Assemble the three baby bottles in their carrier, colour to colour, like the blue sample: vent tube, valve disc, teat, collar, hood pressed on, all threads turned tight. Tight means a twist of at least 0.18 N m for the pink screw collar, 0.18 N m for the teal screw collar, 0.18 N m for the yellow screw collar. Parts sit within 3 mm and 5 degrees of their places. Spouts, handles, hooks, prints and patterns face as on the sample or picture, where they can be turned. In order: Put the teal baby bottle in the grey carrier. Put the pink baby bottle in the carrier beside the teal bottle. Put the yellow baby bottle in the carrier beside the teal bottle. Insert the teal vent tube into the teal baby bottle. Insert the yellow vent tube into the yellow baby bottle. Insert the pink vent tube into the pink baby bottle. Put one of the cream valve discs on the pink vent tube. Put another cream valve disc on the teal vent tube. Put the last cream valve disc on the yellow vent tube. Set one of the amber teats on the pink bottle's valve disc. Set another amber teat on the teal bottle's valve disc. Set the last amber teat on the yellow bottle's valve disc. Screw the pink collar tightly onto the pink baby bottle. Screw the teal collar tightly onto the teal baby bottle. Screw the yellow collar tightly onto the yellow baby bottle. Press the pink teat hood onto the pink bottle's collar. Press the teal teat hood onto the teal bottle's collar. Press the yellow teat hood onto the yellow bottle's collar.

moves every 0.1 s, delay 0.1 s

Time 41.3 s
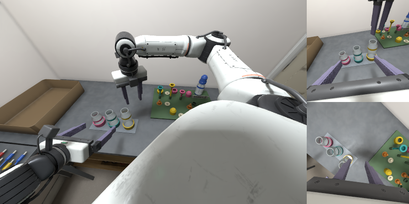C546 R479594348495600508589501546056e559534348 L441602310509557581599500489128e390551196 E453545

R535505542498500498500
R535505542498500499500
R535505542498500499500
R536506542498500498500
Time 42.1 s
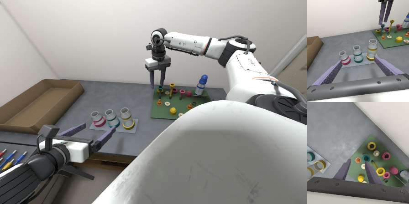C546 R509600384499600501589501546056e574536344 L441601310509557581599500489128e390551196 E453545

R507505510
hold
hold
hold
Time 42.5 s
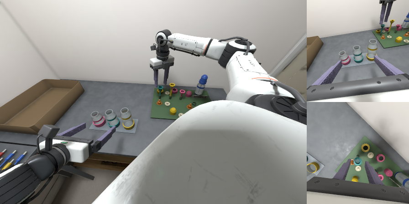C546 R512601388499600501589500546056e573537344 L441601310509557581599500489128e390551196 E453545

hold
R500505499
R500510499
R500512500
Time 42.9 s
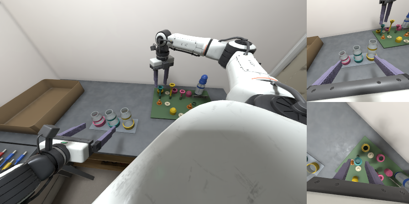C546 R512603388500600501589500546056e574537344 L441601310509557581599500489128e390551196 E453545

R500511500
hold
R500502500
hold
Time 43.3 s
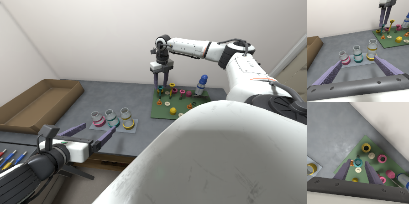C546 R512606388500600501589500546056e574538344 L441601310509557581599500489128e390551196 E453545

hold
R500500500500500500478
hold
hold
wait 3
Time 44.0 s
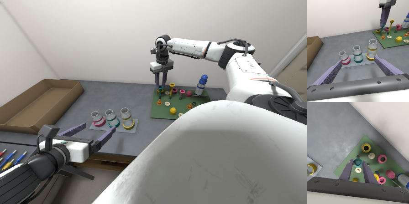C546 R512606388500600501589500546037e573538344 L441601310509557581599500489128e390551196 E453545

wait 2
R500490500
R500479500
R498471498
R494468495499499500500e495488501
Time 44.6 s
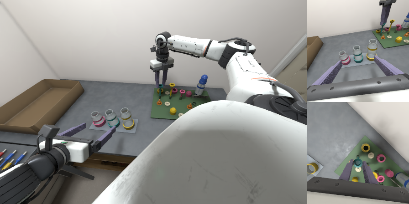C546 R512602388499600501589500546037e574537344 L441601310509557581599500489128e390551196 E453545

R482472486499498500500e489489504
R470477476500498500500
R461485469500497499500
R458488467500497500500
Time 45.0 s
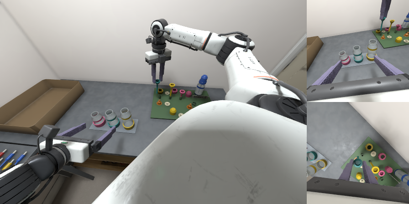C546 R502589380499600501587500549037e567533346 L441602310509557581599500489128e390551196 E453545

R457491466500497500500
R457491466500497500500
R456490466499497500500e467491504
R457490466499497500500
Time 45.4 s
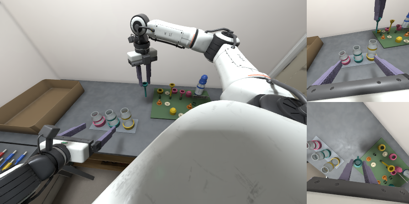C546 R483585365500600501585500553037e554530348 L441602310509557581599500490128e390551196 E453545

R457490466500497501500
R457490466500497501500
R457490466500497501500
R457491466500496500500
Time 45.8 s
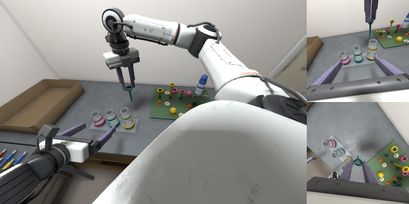C546 R465580350500600501582500557037e536527347 L441601310509557581599500490128e390551196 E453545

R457491467500496500500
R460492469
R469497475499498501500
R479502484
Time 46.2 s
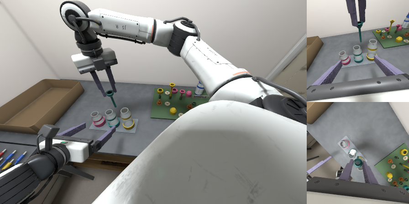C546 R449577337500600501580499560037e522524344 L441601310509557581599500490128e390551196 E453545

R490503493500499501500
Re499496499
hold
hold
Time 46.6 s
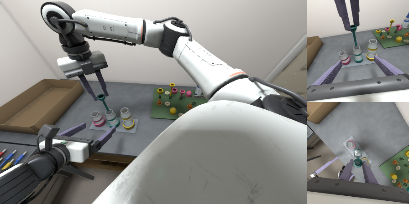C546 R443577332499600501579500561037e517523342 L441601310509557581599500489128e390551196 E453545

hold
R500509500500500501500
R500520500500500502500
R500534501
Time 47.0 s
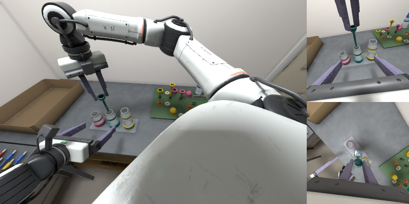C546 R443580332498600501579501561037e518526343 L441601310509557581599500489128e390551196 E453545

R500543500501500501500
R500544500
R500538500
R500528500
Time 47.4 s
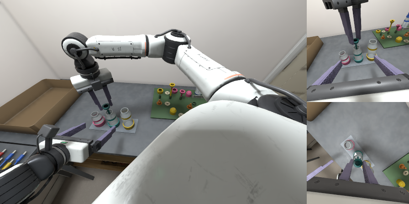C546 R443598333497600501579501561037e519534344 L441601310509557581599500489128e390551196 E453545

R500518500
R500508500
hold
hold
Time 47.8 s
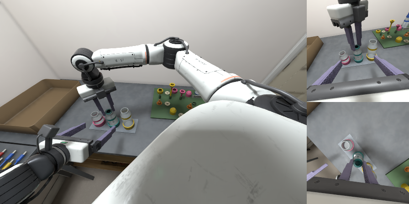C546 R443604333497600502579501561037e519536344 L441601310509557582599500489128e390551196 E453545

R500502500499500500514
hold
hold
hold
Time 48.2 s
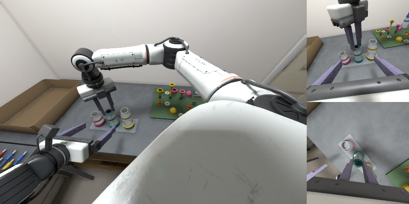C546 R443604333497600501579502561037e519536344 L441601310509557581599500489128e390551196 E453545

hold
hold
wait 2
R505495502500500500506
R511489506
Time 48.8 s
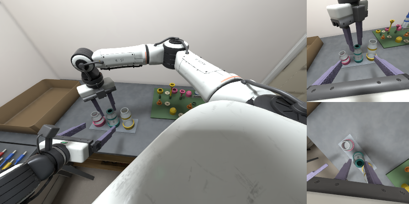C546 R443604333497600501579502561051e519536344 L441601310509557581599500489128e390551196 E453545

R523488515501501501500
R537491522501502501500
R545493527501503500500
R547495528501503500500
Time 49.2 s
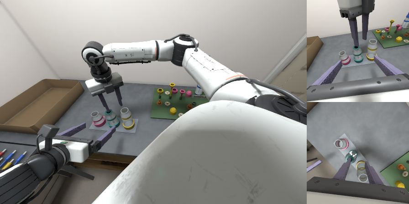C546 R456599340496600503580502560057e536534348 L441601310509557581599500489128e390551196 E453545

R547496528501503500500
R547496529501502500500e547498499
R547496529501502500500e546498496
R547496528502503500500e545500493
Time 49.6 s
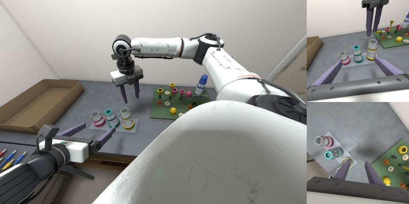C546 R476598353495600505582501557057e557534348 L441601310509557582599500489128e390551196 E453545

R547496528502503500500e544500490
R547496529501503500500
R547496528501503500500
R548496528502503500500
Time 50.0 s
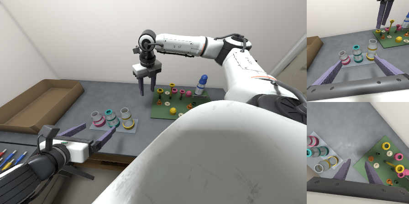C546 R494596364494600507585501553057e571535344 L441602310509557581599500489128e390551196 E453545

R548496529502502500500
R547496529502502500500
R546497528502503500500
R544498526501503500500
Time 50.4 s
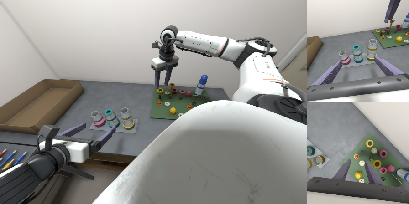C546 R517594378494599510587501550057e589536336 L441602310509557581599500489128e390551196 E453545

R534501520501502500500
R522504513
R510504507
hold
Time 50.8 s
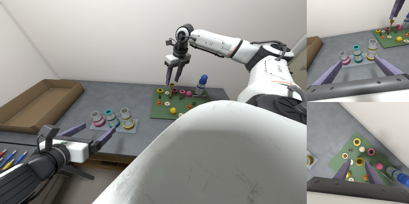C546 R530595386493599511588501548057e593537333 L441602310509557581599500489128e390551196 E453545

hold
R500500500500501500500
R500500500
hold
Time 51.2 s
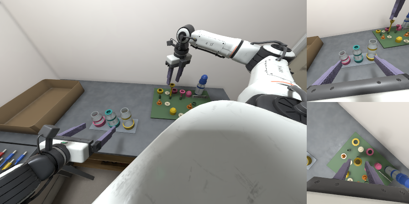C546 R531595386494599511588500547057e593537333 L441602310509557581599500489128e390551196 E453545

hold
R500505500
R500511500
R500513500
R500510500
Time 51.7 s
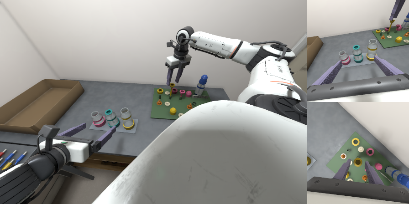C546 R530598386494599511588500547057e593537333 L441602310509557581599500489128e390551196 E453545

R500506499
R500502500
hold
hold
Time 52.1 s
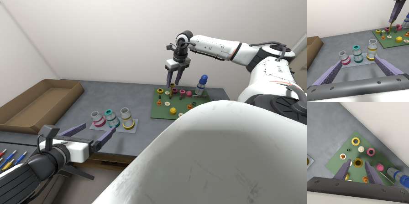C546 R531600386494599511588500547057e594537332 L441602310509557581599500489128e390551196 E453545

R500500500501500500478
hold
hold
hold
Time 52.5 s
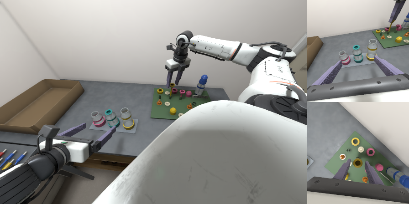C546 R530600386494599512588500547053e594537332 L441602310509557581599500489128e390551196 E453545

hold
hold
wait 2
R500491500500500500497
R500482500
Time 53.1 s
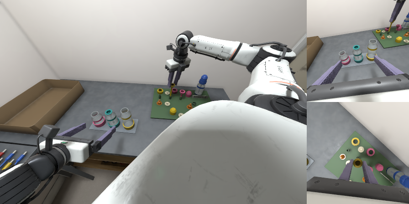C546 R531600386494599512588500547037e594537332 L441602310509557581599500489128e390551196 E453545

R499477499
R497477497
R488478491
R479480483
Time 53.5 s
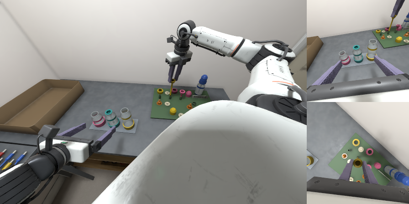C546 R528589384494599512588500547037e592537333 L441602310509557581599500489128e390551196 E453545

R470481476
R465482471
R462483468499500500500e479492512
R462484468e477490513
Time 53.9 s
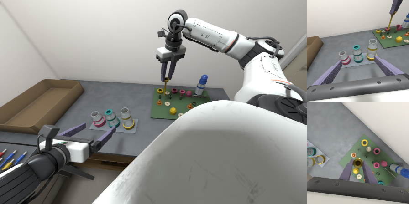C546 R516582374494599512588500547036e588536336 L441602310509557581599500489128e390551196 E453545

R462484468e475490513
R462484468
R461483468
R462484468
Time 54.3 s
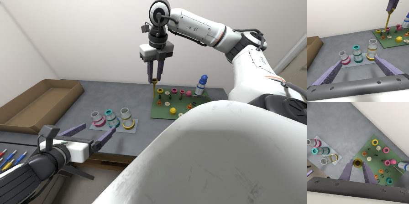C546 R499575360494599512588500547036e577531342 L441602310509557581599500490128e390551196 E453545

R462484468
R462484468e462484507
R462484469
R462485469
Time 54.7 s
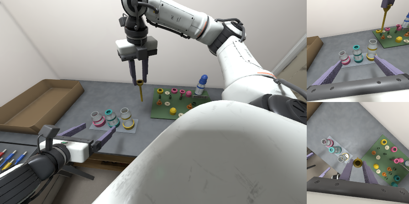C546 R483568346494599512588500547036e560525346 L441602310509557581599500490128e390551196 E453545

R462488469e460482499
R465493471e464478495
R475501478
R485507488
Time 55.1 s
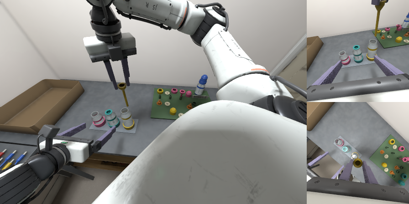C546 R467564332494599512588500547036e540516346 L441602310509557582599500490128e390551196 E453545

R493506495
hold
hold
hold
hold
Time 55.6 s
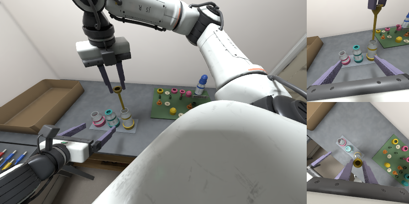C546 R465565330494599511588500547036e538517345 L441602310509557581599500489128e390551196 E453545

R500508500
R500517500499499500500
R501529501
R501538501
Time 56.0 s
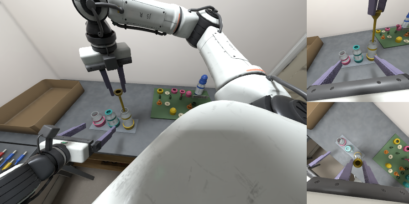C546 R465570330493599510588501548036e539519346 L441602310509557581599500489128e390551196 E453545

R500544500
R500545500
R500540500e502513502
R500532500
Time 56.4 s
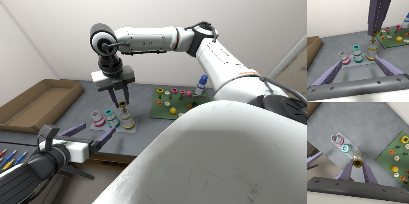C546 R465591330494599510588501548036e540528348 L441602309509557581599500489128e390551196 E453545

R500522500
R500515500
R500507500
hold
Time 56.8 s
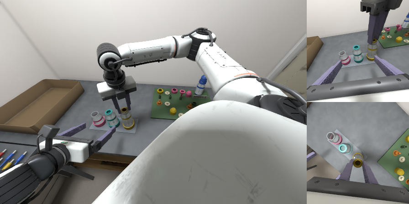C546 R465598331493599510588501548037e540530348 L441601310509557581599500489128e390551196 E453545

hold
R500502500500500500515
hold
hold
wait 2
